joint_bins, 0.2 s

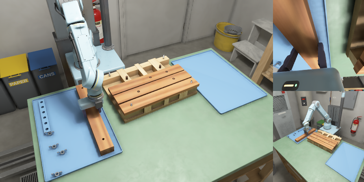R joints 16 33 11 108 -22 46 -11, 541 -66 42, 0 0 -100, 0 100 0, 57. Torso joints 488. Base. Camera 1234 -187 821, -66 30 -69, 41 91 0

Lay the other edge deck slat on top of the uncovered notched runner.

129 120 130 124 127 141 122 169 128 128 128 128
